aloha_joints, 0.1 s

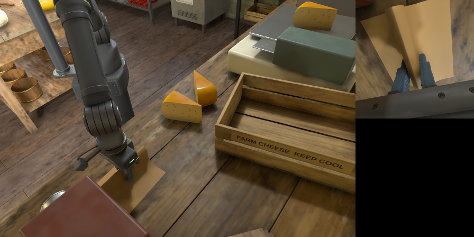R joints 77 46 86 0 48 55, 143 -546 819, 0 0 -100, -75 67 0, 18. Camera 312 -958 1418, 0 72 -70, 99 -8 -8
[1.348, 0.807, 1.498, -0.003, 0.833, 0.953, 0.17]

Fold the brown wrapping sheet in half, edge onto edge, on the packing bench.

[1.348, 0.796, 1.497, -0.003, 0.846, 0.953, 0.12]
